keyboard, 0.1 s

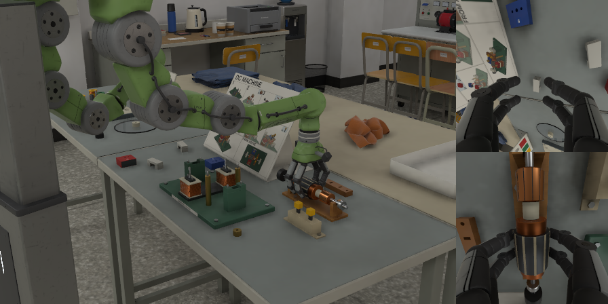R 217 647 1464, 0 100 0, -85 0 -53, 48, tips 18 -32 147, 18 32 147, -18 32 147, -18 -32 147. L -181 539 1838, 26 90 35, -88 37 -31, 38, tips 18 27 146, 18 -27 147, -18 -27 147, -18 27 147. Base. Camera 1488, -1 34 94, 100 2 0

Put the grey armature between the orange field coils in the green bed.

R> x16 thumb 0 9 -2 index 0 -13 -3 middle 0 -13 -3 ring 0 13 -3
